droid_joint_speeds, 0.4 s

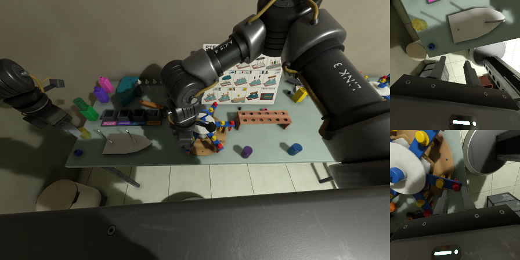R joints 104 -5 -110 113 -65 5 120, 382 8 946, 0 -1 -100, -100 5 0, 30. L joints 126 59 -125 126 -77 12 -56, 409 401 1033, 0 0 -100, -48 -87 0, 44. Torso joints 764. Base. Camera 119 -3 1446, 54 -4 -84, -7 -100 0

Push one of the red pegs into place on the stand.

[-0.01, -0.02, 0.00, -0.02, 0.00, 0.00, 0.00, 0.73, 0.00, 0.01, 0.00, 0.00, 0.00, 0.00, -0.01, 0.60, 0.000, 0.000, 0.000, 0.000]
